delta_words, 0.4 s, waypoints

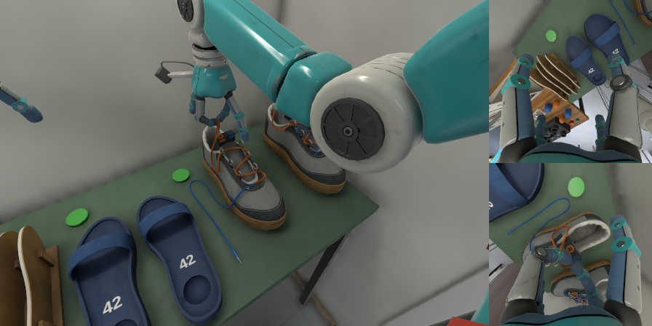R -58 285 413, 0 100 0, 63 0 78, 1, tips 0 -7 112, 76 0 122, 0 7 112, -75 0 122. L -309 150 193, 0 100 0, 81 0 59, 126, tips 0 73 123, 73 0 123, 0 -73 123, -73 0 123. Base. Head -36 44. Camera 462, 0 70 71, 100 0 0

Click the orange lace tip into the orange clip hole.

R right 1 down 2 tipaway 1 close 1t500507495i500500500m500488492r500500500 L right 0
